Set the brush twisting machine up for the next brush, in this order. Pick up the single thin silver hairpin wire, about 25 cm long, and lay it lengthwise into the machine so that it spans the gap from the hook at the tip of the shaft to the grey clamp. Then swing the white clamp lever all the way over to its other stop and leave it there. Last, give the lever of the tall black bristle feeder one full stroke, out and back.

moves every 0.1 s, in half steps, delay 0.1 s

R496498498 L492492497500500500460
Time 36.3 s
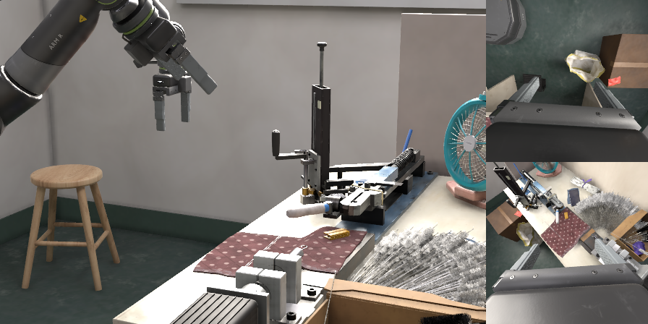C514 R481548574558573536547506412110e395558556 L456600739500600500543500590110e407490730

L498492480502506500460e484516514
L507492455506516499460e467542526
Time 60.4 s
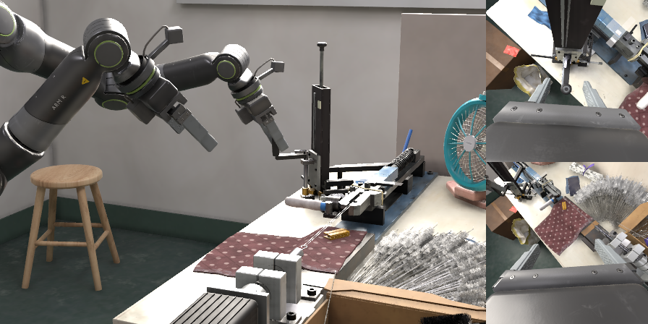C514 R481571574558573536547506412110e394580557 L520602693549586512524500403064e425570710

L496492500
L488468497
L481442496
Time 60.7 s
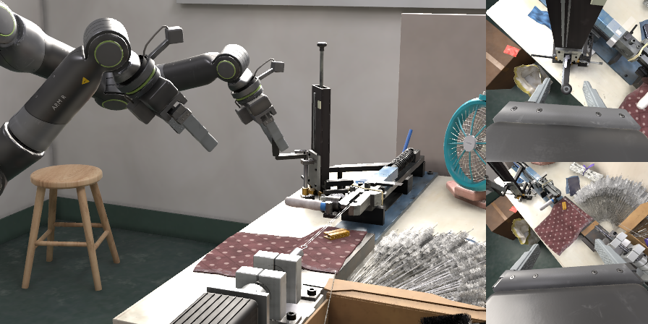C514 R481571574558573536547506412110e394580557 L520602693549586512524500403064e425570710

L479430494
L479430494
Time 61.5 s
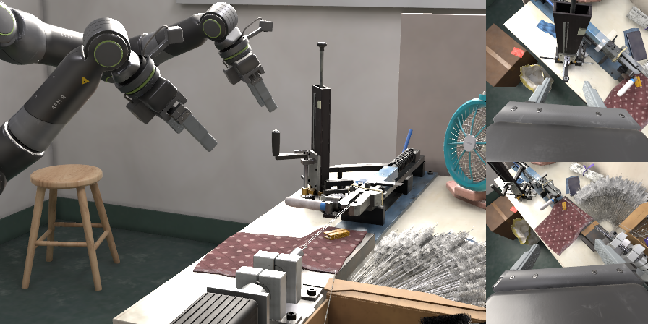C514 R481571574558573536547506412110e394580557 L514580691549586512524500403064e425555717

hold
hold
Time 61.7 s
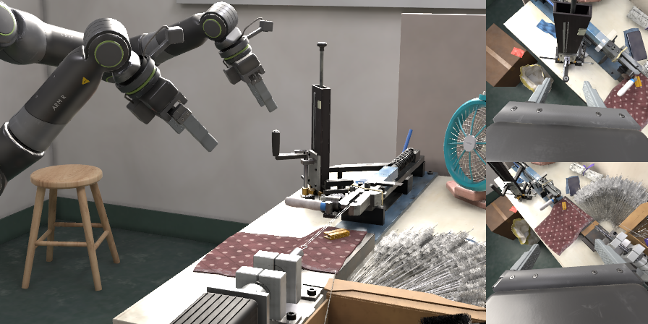C514 R481571574558573536547506412110e394580557 L514580691549586512524500403064e425555717

hold
hold
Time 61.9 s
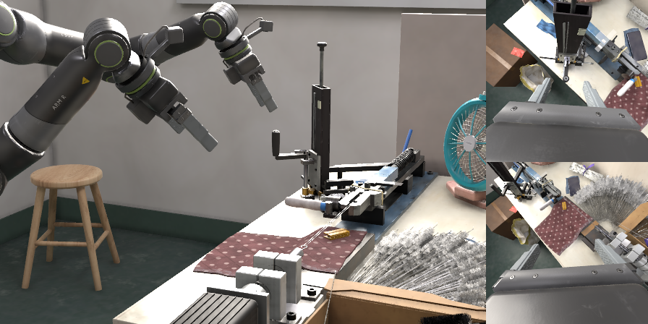C514 R481571574558573536547506412110e394580557 L514580691549586512524500403064e425555717

hold
hold
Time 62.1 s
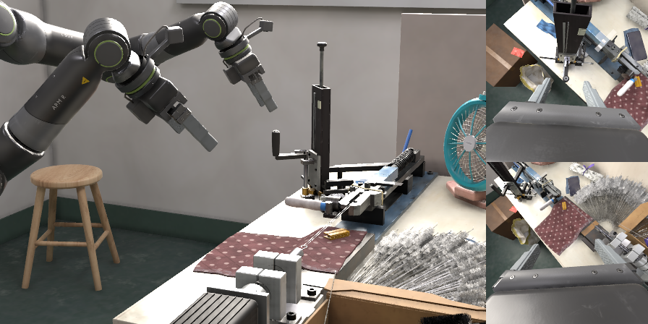C514 R481571574558573536547506412110e394580557 L514580691549586512524500403064e425555717

hold
hold
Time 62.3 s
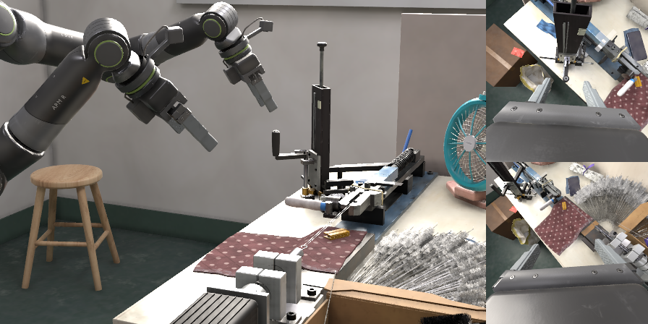C514 R481571574558573536547506412110e394580557 L514580691549586512524500403064e425555717

done
